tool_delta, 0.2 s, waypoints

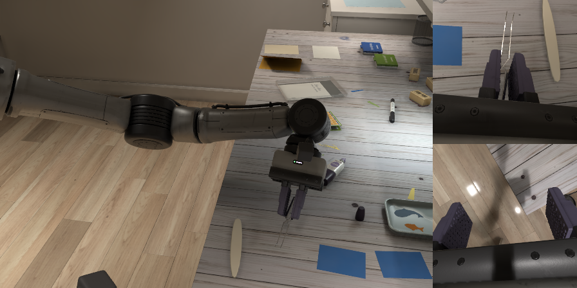R -125 420 223, 34 81 49, 84 -2 -54, 94. L 126 540 619, -26 71 -65, -93 1 38, 14. Base. Camera 603, -1 54 84, 100 1 0

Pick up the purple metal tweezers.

R500500500 L487508467489491512498 B500500500
